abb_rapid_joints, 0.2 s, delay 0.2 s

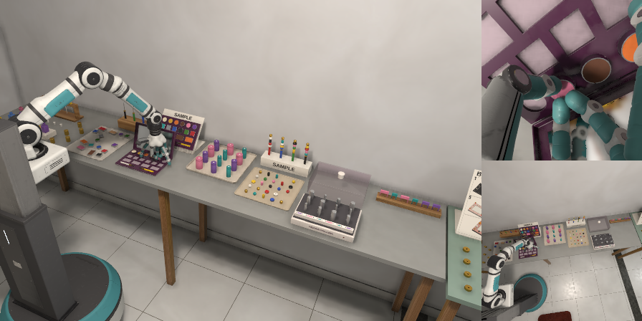R joints 27 54 86 1 39 -28, 600 -267 30, 2 0 -100, 100 2 2, 8, tips 0 -14 144, 90 -29 145, 7 9 143, -7 9 143, -89 -29 145. Torso joints 722. Base. Camera -910 -1374 1219, 78 32 -55, 40 -92 4
MoveAbsJ [26.5,54.1,85.9,0.7,38.8,-27.9], vmax, fine, tool0;
g_MoveTo 8.3;
Set_thumb [0.0,-13.8,143.8];
Set_index [89.8,-28.9,144.6];
Set_middle [7.1,9.0,142.9];
Set_ring [-6.9,8.7,143.0];
Set_little [-88.7,-28.9,144.8];
Set_torso [722.3];
Set_base [0.0,0.0,0.0];

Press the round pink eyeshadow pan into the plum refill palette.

MoveAbsJ [26.5,52.6,87.1,0.9,38.9,-28.1], vmax, fine, tool0;
g_MoveTo 27.9;
Set_thumb [0.0,-23.7,146.0];
Set_index [107.0,-34.8,134.0];
Set_middle [13.6,19.1,146.1];
Set_ring [-13.8,18.6,146.1];
Set_little [-107.5,-35.0,133.7];
Set_torso [721.5];
Set_base [0.1,0.0,0.0];
